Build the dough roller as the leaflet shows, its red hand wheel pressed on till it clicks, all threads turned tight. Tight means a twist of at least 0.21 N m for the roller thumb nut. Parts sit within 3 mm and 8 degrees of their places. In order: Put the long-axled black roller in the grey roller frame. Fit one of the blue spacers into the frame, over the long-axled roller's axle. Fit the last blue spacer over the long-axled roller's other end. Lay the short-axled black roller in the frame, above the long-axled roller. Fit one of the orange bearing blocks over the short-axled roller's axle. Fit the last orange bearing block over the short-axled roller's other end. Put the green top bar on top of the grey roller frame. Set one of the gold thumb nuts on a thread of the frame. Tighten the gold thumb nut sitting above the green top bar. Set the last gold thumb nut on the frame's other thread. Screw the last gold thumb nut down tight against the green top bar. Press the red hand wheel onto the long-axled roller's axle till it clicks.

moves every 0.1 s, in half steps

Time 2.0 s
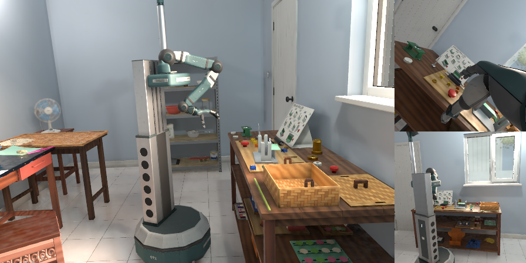C512 R522591757545588514587453515096t515488623i523605624m506606625e535494755

hold
hold
Ri501500500
Ri502500500m501500500
Rm502500500
Rm502500500
hold
Ri501500500
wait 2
R512492502
R532482505501502503500
R561470508501502504500
R585456511500504506500
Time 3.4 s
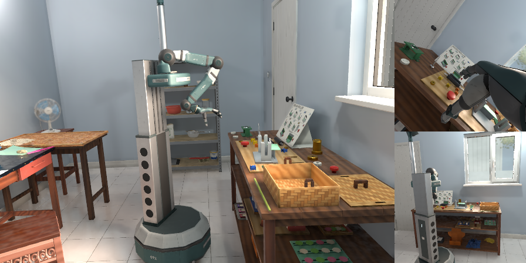C512 R528587758544589514588454514096t515488623i524605624m506606625e536485755

R604446513501504509500
R612440512501506509500
R618438509501506509500
R618438507501506509500
R619438505501506509500
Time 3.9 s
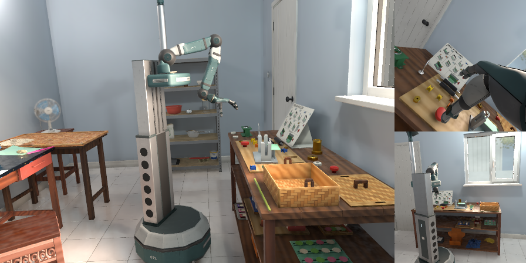C512 R558572761537592513592461509096t515488623i524605624m506606625e534449752

R618438501500506511500
R617440498500508511500
R618440496503508510500
R618440495501508509500
R617440492501506509500
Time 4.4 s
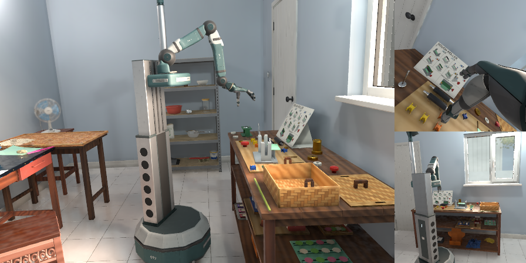C512 R589556761530595512595470503096t515488623i524605624m506606625e525430747

R618440490501506509500
R617440488501508509500
R611442486502508507500
R603448485502506507500
R583460486500504506500
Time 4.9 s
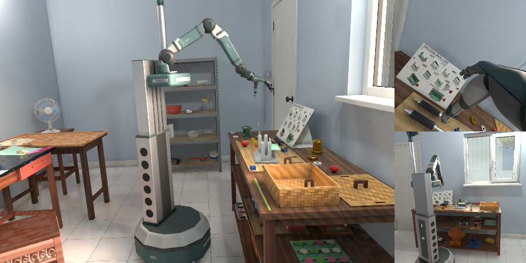C512 R619541758523597512597478496096t515488623i524605624m506606625e524428744

R556470490501504504500
R532482494
R512492496
hold
hold
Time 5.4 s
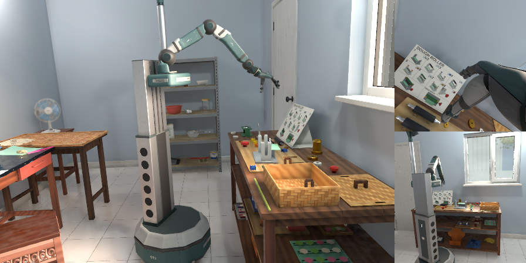C512 R627537757521597512598480495096t515488623i524605624m506606625e526430743

hold
R500502500
R500508500e500508500
R500516500e500516500
R500524500e500524500
R500530500e500530500
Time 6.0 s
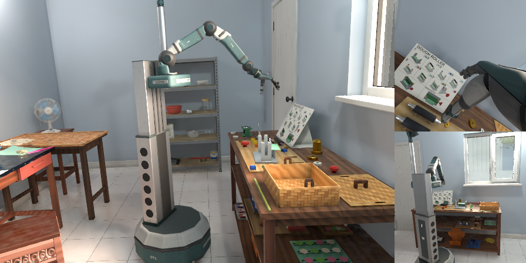C512 R627540757521597512598480495096t515488623i524605624m506606625e526433743

R500538500e500538500
R500544500e500544500
R500550500e502548501
R500550500e502548501
R498548499e502546501
